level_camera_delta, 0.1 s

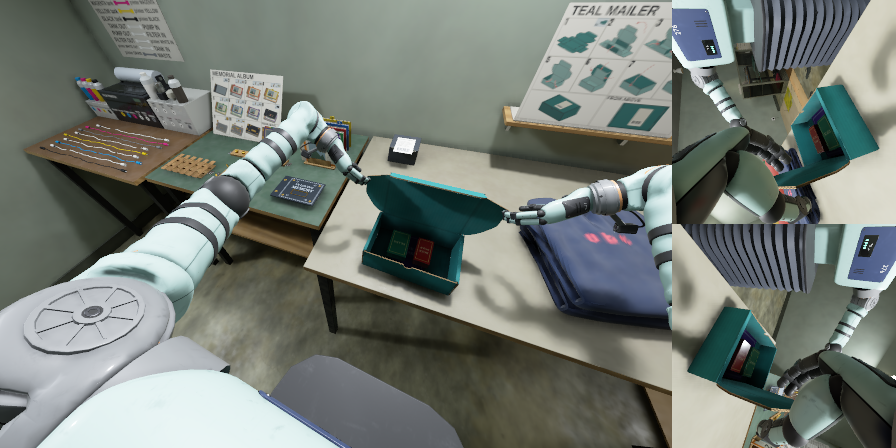R 398 391 351, -32 67 67, -90 0 -43, 40, tips 13 13 104, 18 66 105, 3 66 105. L 55 392 506, 72 67 19, -27 1 96, 40, tips 12 -13 104, 18 -65 105, 4 -66 105. Base. Head 25 45. Camera 1399, -3 76 64, 100 4 0

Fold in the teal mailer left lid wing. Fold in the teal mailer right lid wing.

R500500500500500500499t500499500i500500500m500500500 L500500499t500500500i500500499m500500500
